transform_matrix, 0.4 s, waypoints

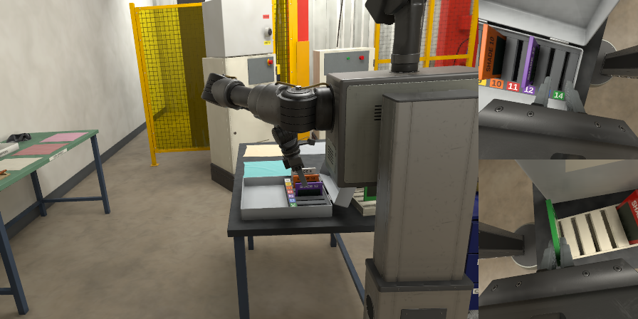R 399 -98 124, -5 58 -81, 100 9 0, 9. L 430 202 130, 0 -34 -94, -100 -1 0, 28. Base. Camera -895 367 662, 95 6 -31, 4 -100 -6
right matrix: -0.073 0.996 -0.050 0.399 0.810 0.089 0.579 -0.098 0.581 0.001 -0.814 0.124; gripper: 0.009
left matrix: 0.005 -1.000 0.004 0.430 -0.940 -0.006 -0.342 0.202 0.342 -0.002 -0.940 0.130; gripper: 0.028
base: 0.000 0.000 0.000

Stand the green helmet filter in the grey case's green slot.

right matrix: -0.040 0.999 -0.026 0.318 0.817 0.048 0.575 -0.074 0.575 0.002 -0.818 0.115; gripper: 0.007
left matrix: 0.010 -1.000 -0.001 0.344 -0.941 -0.009 -0.339 0.177 0.339 0.004 -0.941 0.117
base: 0.000 0.000 -0.001
